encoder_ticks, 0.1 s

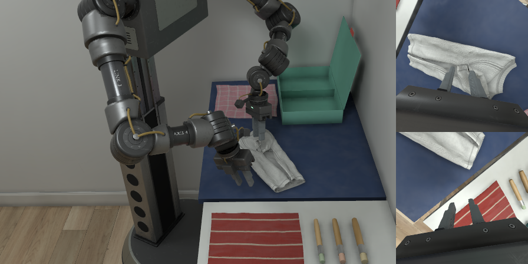R joints 37 35 -69 102 -58 -47 34, 438 -174 97, 25 18 -95, 96 4 26, 31. L joints 43 26 -87 104 -57 -45 19, 361 84 81, 12 -25 -96, -79 56 -25, 33. Torso joints 935. Base. Camera 989 -1163 1093, -48 67 -57, 85 53 -9
2464,2448,1262,3206,1384,1515,2434,31,2532,2348,1060,3229,1405,1535,2264,33,935,0,0,2048

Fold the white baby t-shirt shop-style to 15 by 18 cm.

2464,2449,1262,3206,1385,1515,2433,31,2595,2392,980,3232,1334,1633,2355,33,936,0,0,2048
